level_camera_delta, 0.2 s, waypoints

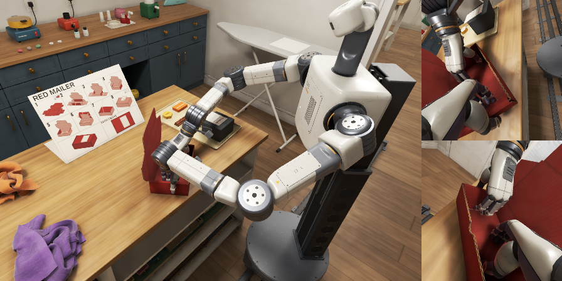R -90 846 869, 0 100 0, -74 -1 -68, 50, tips 15 15 124, 21 80 125, 4 80 125, -12 80 122, -28 82 110. L -94 832 731, -2 97 -23, -5 -23 -97, 32, tips 15 -23 124, 21 -67 126, 4 -73 126, -12 -64 122, -28 -66 109. Base. Camera 1683, 3 63 77, 100 -5 0

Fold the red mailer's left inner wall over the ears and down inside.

R503513503500500500508t502491500i500499500m500499500r500500500l500500500 L499501495502500499490t501486497i500501498m500504499r500497500l500497500 B500500500
